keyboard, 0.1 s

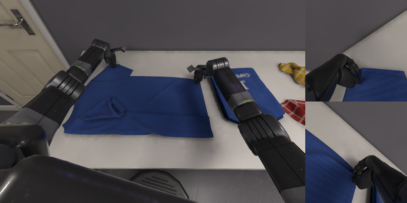R 252 590 554, 0 100 0, 1 0 100, 7, tips 16 39 122, 21 59 124, 4 62 124, -12 59 122, -28 61 109. L -243 590 692, 0 100 2, 14 2 -99, 10, tips 16 -36 123, 21 -60 124, 4 -62 124, -12 -61 122, -28 -64 109. Base. Head 15 54. Camera 1425, 0 82 57, 100 0 0

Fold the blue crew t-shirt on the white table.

R> x7 thumb 1 6 -2 index 0 -4 -1 middle 0 -2 0 L> z7 middle 0 -2 0 ring 0 4 0 little 0 4 0
